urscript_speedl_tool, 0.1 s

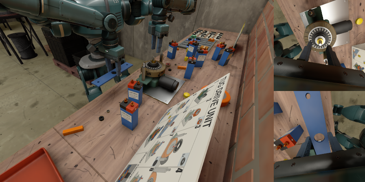R -104 308 517, 1 100 0, -81 1 59, 48. L 102 248 649, 0 100 0, 41 0 -91, 40. Base. Camera 1315, 1 64 77, 100 -1 0

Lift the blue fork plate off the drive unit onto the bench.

speedl(in_tool([0.114, 0.044, 0.158, 0.00, 0.00, 0.00]), a=5) # right
rq_move(167) # right
speedl(in_tool([-0.020, 0.015, 0.016, 0.00, 0.00, 0.00]), a=5) # left
rq_move(161) # left
set_base([0.000, 0.000, 0.00])
